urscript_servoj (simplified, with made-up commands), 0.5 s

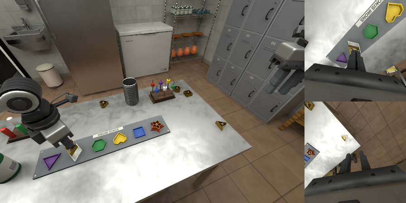R joints 100 65 -80 98 -83 108 -141, 426 -346 234, 0 0 -100, -8 -100 0, 26. L joints 111 77 -123 133 85 -78 21, 308 289 76, 0 0 -100, -56 -83 0, 3. Torso joints 255. Base. Head 3 43. Camera 123 4 450, 73 4 -68, 5 -100 0
right: servoj([1.7399, 1.1399, -1.4017, 1.7178, -1.4507, 1.8791, -2.4621])
right: rq_move(195)
left: servoj([1.9421, 1.3504, -2.1413, 2.3255, 1.4864, -1.3639, 0.3662])
left: rq_move(249)
set_torso([0.255])
set_base([0.000, 0.000, 0.0000])
set_head([0.0511, 0.7493])

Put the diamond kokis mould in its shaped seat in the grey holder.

left: servoj([1.9133, 1.3500, -2.1547, 2.3154, 1.4547, -1.3358, 0.3568])
left: rq_move(255)
